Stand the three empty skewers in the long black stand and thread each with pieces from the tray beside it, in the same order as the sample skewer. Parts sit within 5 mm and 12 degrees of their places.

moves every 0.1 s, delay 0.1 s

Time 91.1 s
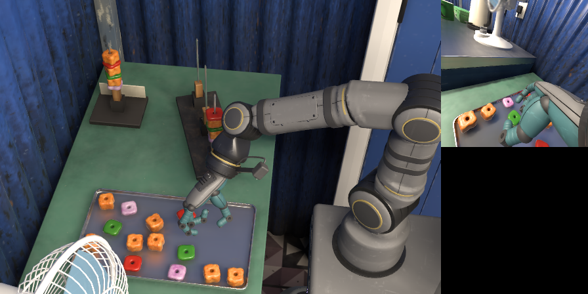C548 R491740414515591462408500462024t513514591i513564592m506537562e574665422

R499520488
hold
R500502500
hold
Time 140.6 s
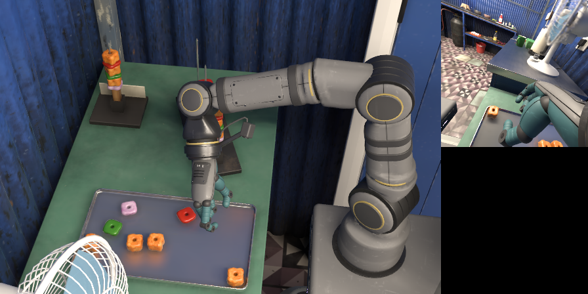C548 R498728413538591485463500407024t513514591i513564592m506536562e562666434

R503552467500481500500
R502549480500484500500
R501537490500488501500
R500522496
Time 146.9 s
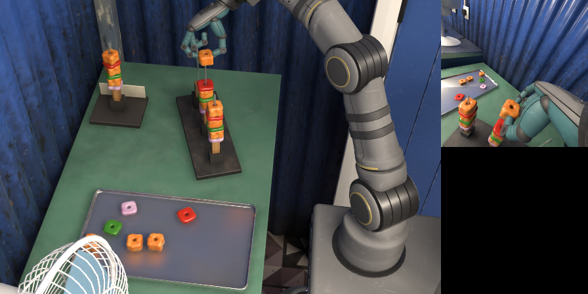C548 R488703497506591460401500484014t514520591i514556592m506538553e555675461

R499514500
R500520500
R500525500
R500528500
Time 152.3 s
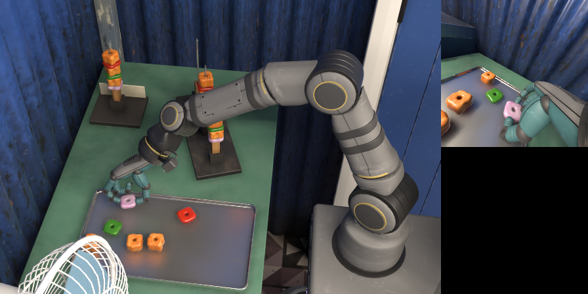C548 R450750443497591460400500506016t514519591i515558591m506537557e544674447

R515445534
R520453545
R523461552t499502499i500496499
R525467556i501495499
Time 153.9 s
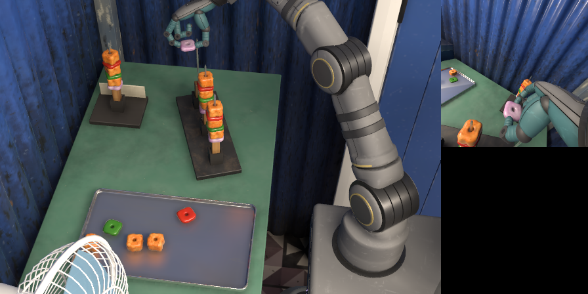C548 R480705511497591460400500507016t514519591i514558592m506537554e550681466

R509501520
Rt500502499
Rt500500499i501497499m500500501
Rm500500502
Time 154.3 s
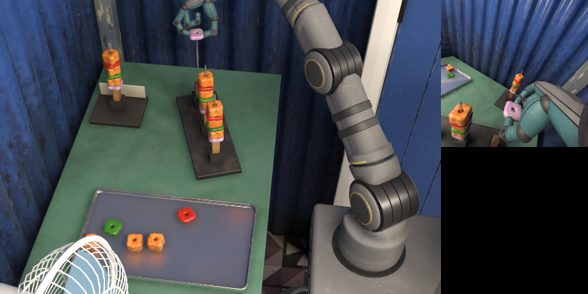C548 R483705518496591460400499508016t514519591i514558592m506537553e549689474

Rm500500503
R499500500t499501499i500497499
R499503501
R499507501
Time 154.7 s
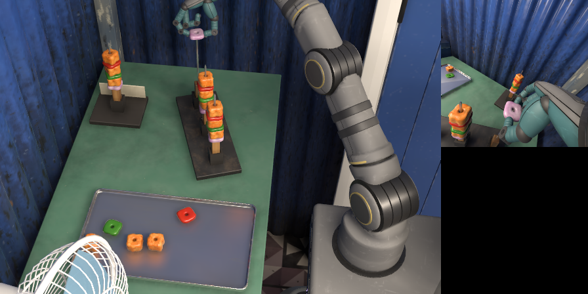C548 R483705518496591460400499508017t514518590i514558592m506537556e549689474

R499512501
R499518500m500499501
R499530500
R500543500
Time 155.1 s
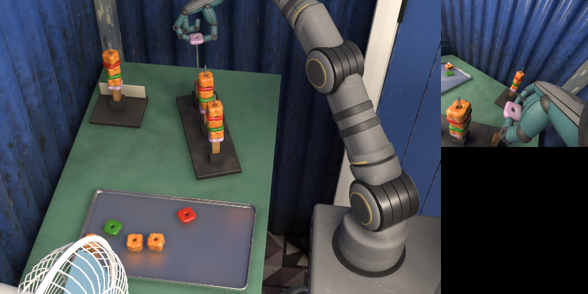C548 R482711519496591460400499508016t514518590i514558592m506537557e550687473

R500555500500500499500
R500562500
R500558500
R500549500t500501500
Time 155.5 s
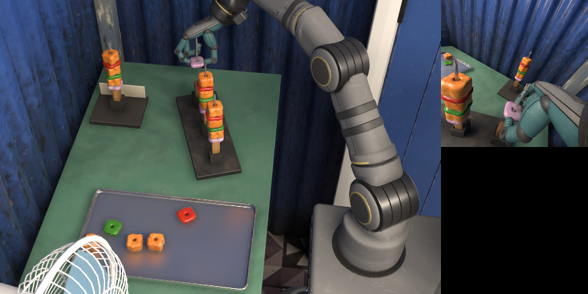C548 R482730519497591459400500508016t514518590i514558592m506536557e551685472

R500532500i500499500
R500518500t500499500i500501500
Rt500498500i500501500
Rt500497500i500502500
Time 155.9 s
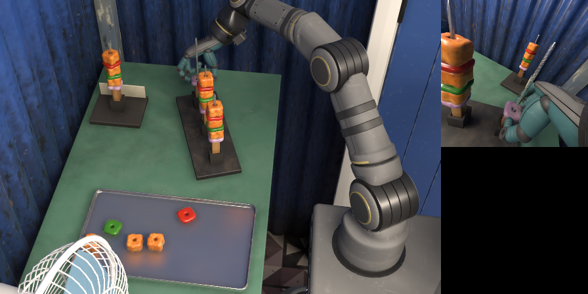C548 R483738519497591459400500508018t514517591i514559592m506536557e551686473

Ri500502500
Rt499497500i499504500
Rt499499500i499504500m500500502
Rm500500504
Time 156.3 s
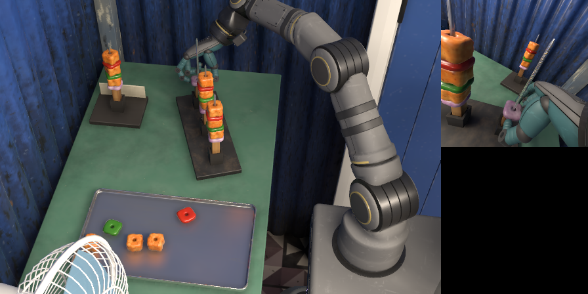C548 R483739519497591460400500508023t513514591i514562592m506536557e551686473

Rm500500504
R499495500m499500503
R499481500
R500464500m500500501
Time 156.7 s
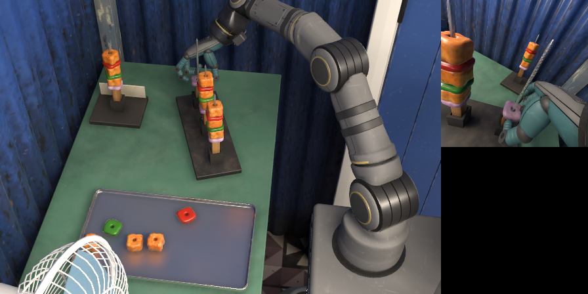C548 R482737519497591459400500508023t513514591i513564592m505536561e551686473

R500448500
R500438500
R499433500
R497436495
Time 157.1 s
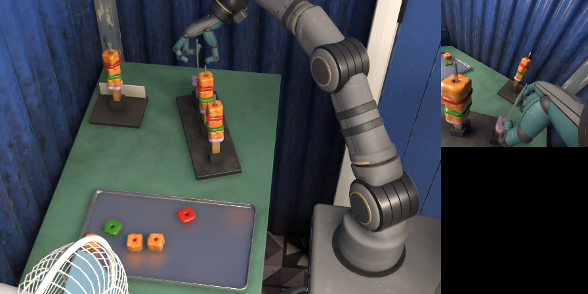C548 R483718519497592460400500508023t513514591i513564592m506536562e550686472

R491448482500501500500
R484465468499503500500
R477485454499504500500
R473503446499505500500
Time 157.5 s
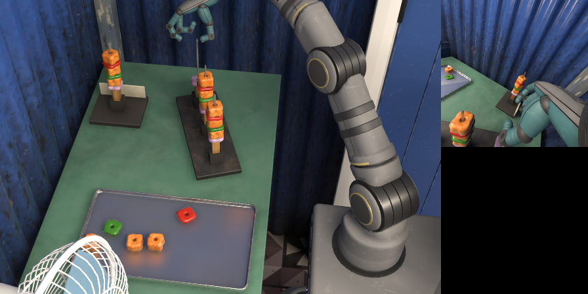C548 R478705511496591460401500511023t513514591i513564592m506536562e550682467

R472516443500505500500
R472523442500505500500
R472526443500505500500
R472527443500505500500
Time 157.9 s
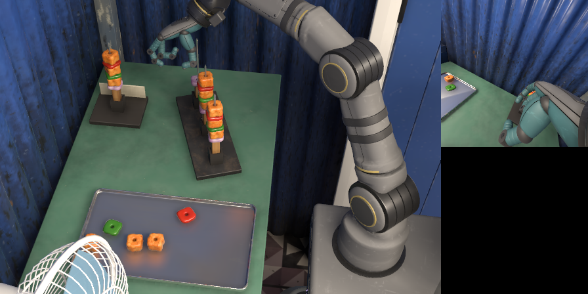C548 R470710494494591460401500516023t513514591i513564592m506536562e552674457

R471527444501505500500
R472527444501505500500
R471526443500505500500
R472526443500505500500
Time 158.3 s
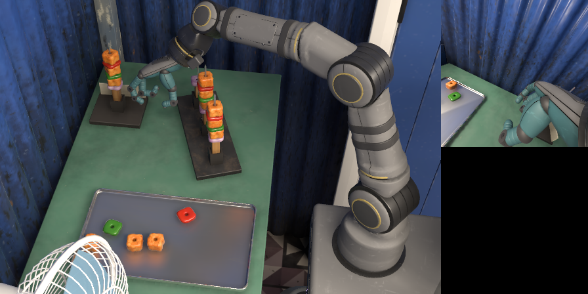C548 R461719475492591460402500521023t513514591i513564592m506536562e554670447

R472526444500505501500
R472527444500505501500
R471527444500505501500
R471527443500505500500
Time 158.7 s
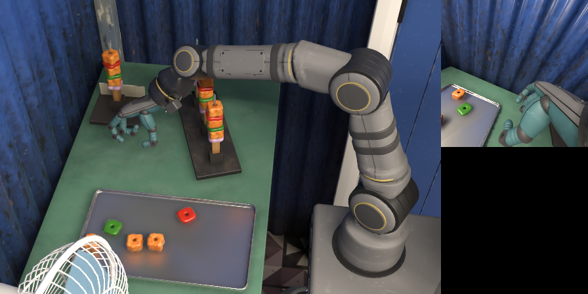C548 R450729454489591461404500528023t513514591i513564592m506536562e553669441

R471526443500505500500
R472527444500505500500
R473529445500505501500
R475532449500505501500
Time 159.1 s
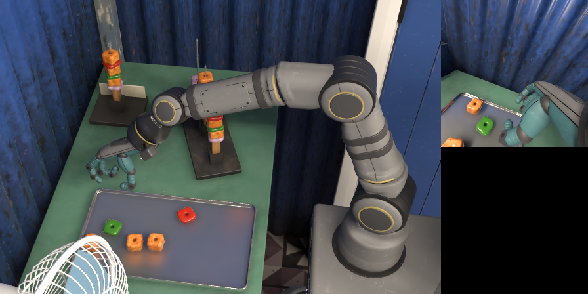C548 R442737438487591461405501533023t513514591i513564592m506536562e548670439

R480533460500505501500
R486530472500504500500
R492520486
R497509494
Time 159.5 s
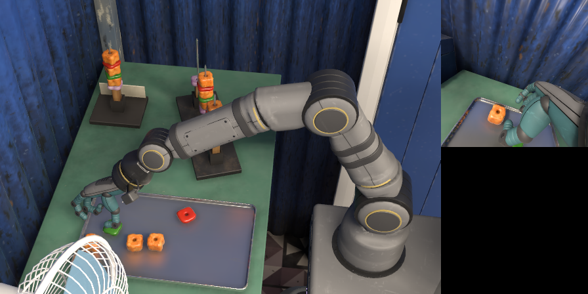C548 R436748424485591462407500537023t513514591i513564592m506536562e539674434

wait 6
R500500501
hold
hold
hold
R497506496500498500500
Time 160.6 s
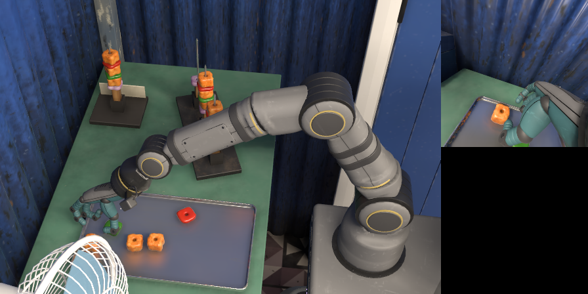C548 R435749424485591462407500538023t513514591i513564592m506536562e539674433

R495513492500496500500
R494518491500495500500
R496518493500495500500t501503500i501497500
R498513496t501505500i501495500
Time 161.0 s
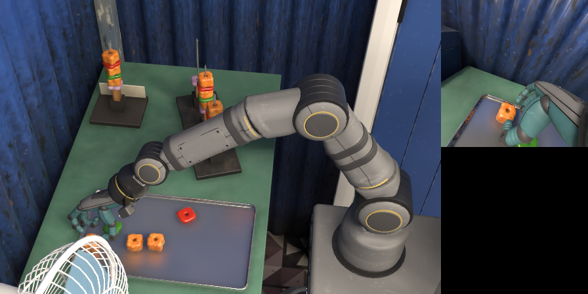C548 R434754421487591462406500533023t513515591i513564592m506536562e536676434

R499508499i501495500
R500504500500499500500i500495500
Ri500495500
Ri500499500
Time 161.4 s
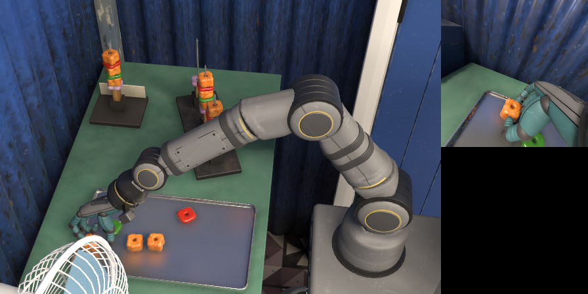C548 R434756421487591461405500532016t514519591i514558592m506536562e535677435

Rt500500499i501498499
Rt500502499i501497498m500500498
Rm500500497
R500491501t500504499i500495499
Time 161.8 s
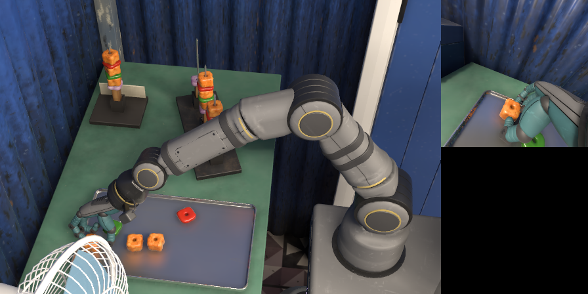C548 R434756421487591461405500532015t514519590i515557591m506536561e535677435

R501475501t500504499m500500497
R503458506500502500500
R507446514500505500500t500504499i501495498m500500497
R513444526500509500500
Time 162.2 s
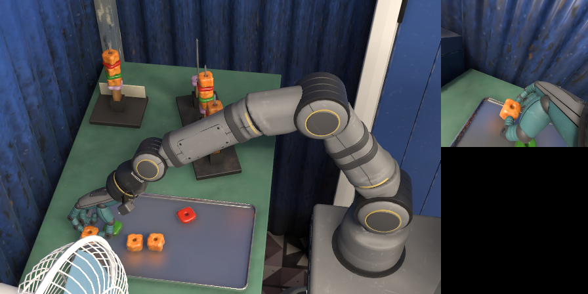C548 R435745422486591462406500533014t514520591i514557592m506536557e539674434

R520449537500513500500m500500497
R525458547500517500500
R529467554500519500500
R530473558500520500500t500504498m500501499
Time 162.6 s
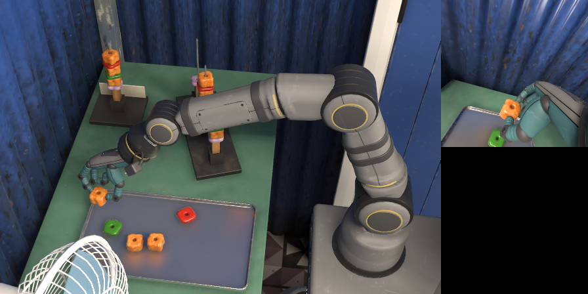C548 R442730436480591464413500549014t514520591i514557592m506536554e551669433

R531476559500521500500
R531477559500521499500
R531478559500521499500
R531478559500521499500
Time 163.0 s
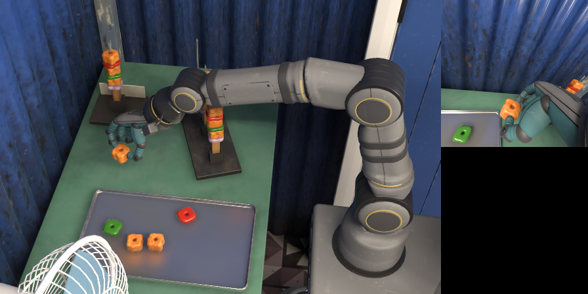C548 R450723453473591469425500566014t514520591i514557592m506537553e558667433

R531478559500521500500
R531477559501521500500
R531477559501521500500
R531477559501521499500
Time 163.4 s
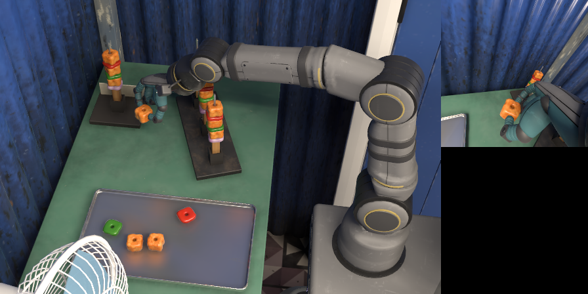C548 R460716473466591476443500582014t514521591i514557592m506537553e564666433

R531477559500521499500
R530478558500521499500
R530478558500521500500
R530480559500521500500
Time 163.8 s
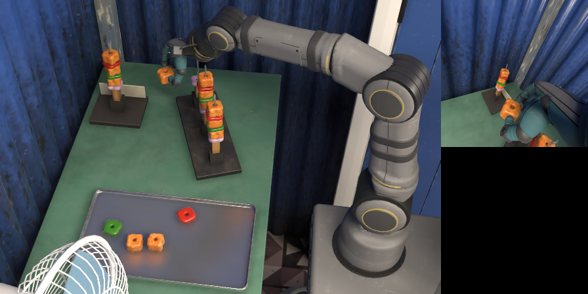C548 R471707495462591486466500594014t514521591i514557592m506537553e566665434

R531483560500521500500
R529488556500520500500
R525494548501517500500
R518498535501513500500
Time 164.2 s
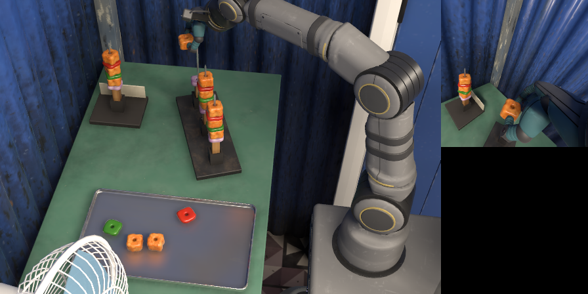C548 R480703512459591494486501599014t514521591i514557592m506537553e563666437

R510500521
hold
hold
hold
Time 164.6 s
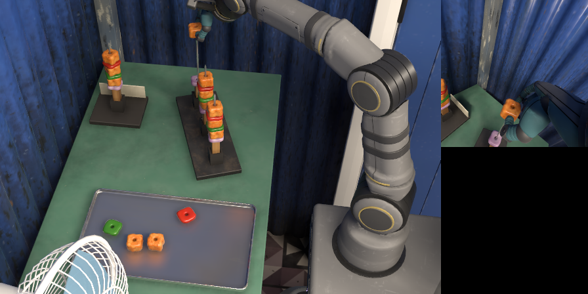C548 R483703519459591498495500600014t514521591i514557592m506537553e561666438

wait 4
R499500499
hold
hold
hold
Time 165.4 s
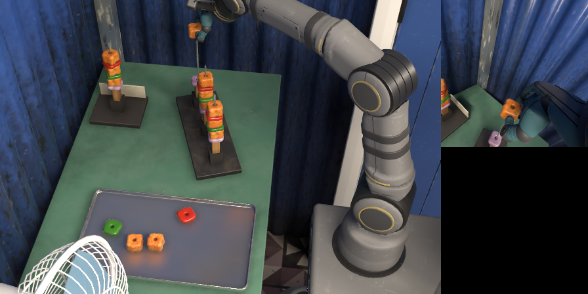C548 R483703519459591498495500600014t514521591i514557592m506537553e561666438

hold
R500503500
R500507500
R500512500
R500518500
R500528500
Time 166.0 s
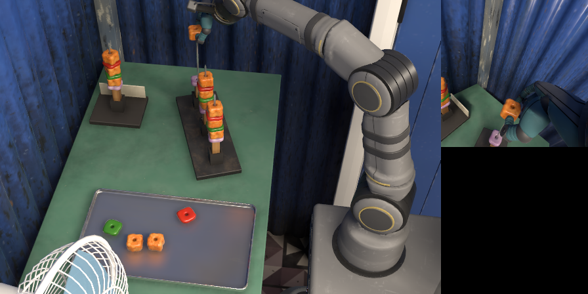C548 R483705519459591498495500600014t514521591i514557592m506537553e562666438

R500539500
R500550501
R500557500
R500554500
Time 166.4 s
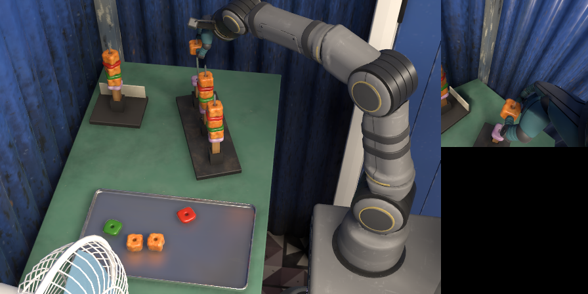C548 R483716519459591498495500600014t514521591i514557592m506537553e561666438

R500546500t500503499i501496499m500500499
R500530500t500501500i500499500m500500499
R500517501t500499500i500501500m500500501
Rt500498500i500501500m500500501
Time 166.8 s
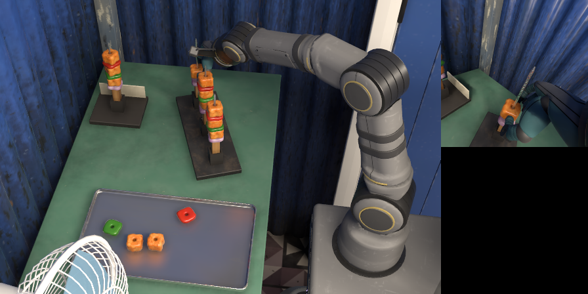C548 R483732519459591498495500600014t514520591i515557592m506537553e558667440

Rt500498500i500502500
Rt500497500
Rt499496499i499505499m500500501
Ri499504499m500499504
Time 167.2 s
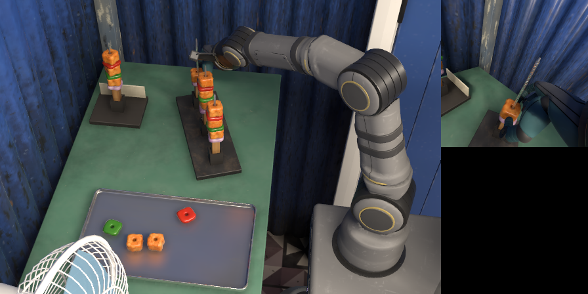C548 R483734519459591498495500600019t514517591i514560592m506537554e557667440

Rt500499500m500500505
R499491500t500497500i500504500m500500505
R499477500i500503500m500500505
R499459500
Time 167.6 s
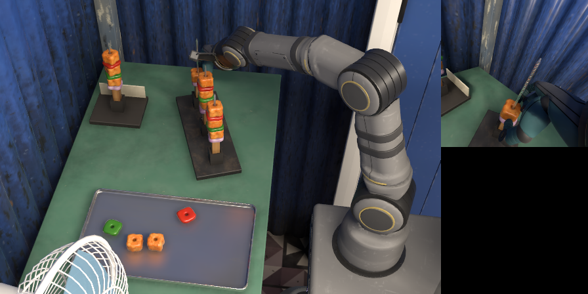C548 R483732519459591498495500600024t513514590i514565591m506537559e558667440

R500445500
R499437499
R498433496
R493446484500501500500
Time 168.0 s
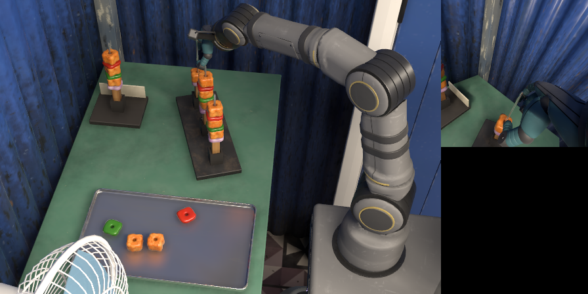C548 R483715519459591498495500600026t513512590i513566591m506537562e561666438

R485469466500502500500
R478494451500503500500
R475512443500503500500
R475522442500503500500
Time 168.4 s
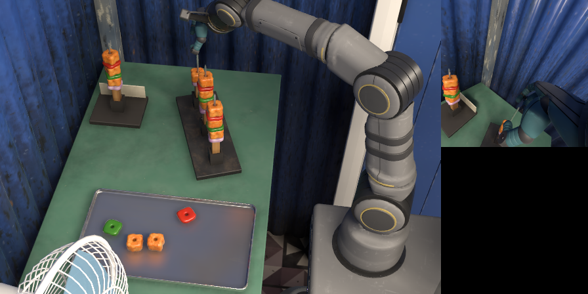C548 R480704510459591499497500600026t513512590i513566591m506537562e564666436

R475527443500503500500
R475529443500503500500
R475530443500503500500
R475531443499503500500
